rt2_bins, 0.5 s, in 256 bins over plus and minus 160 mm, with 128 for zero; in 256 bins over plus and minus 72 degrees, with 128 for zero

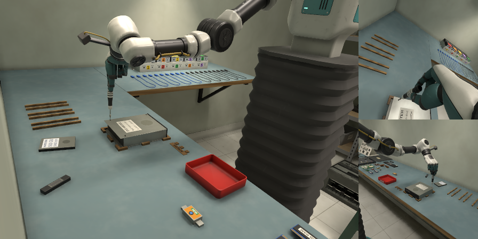R 554 -410 964, 1 -8 -100, -40 -91 7, 3, tips 18 34 124, 16 61 126, 6 43 66, -9 41 59, -20 38 54. Base. Camera 978 338 1226, -66 -64 -40, -72 68 9

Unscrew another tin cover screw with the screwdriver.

0 128 128 126 128 128 130 255 128 128 128 128 128 128 128 128 128 128 128 128 128 128 128 128 128 128
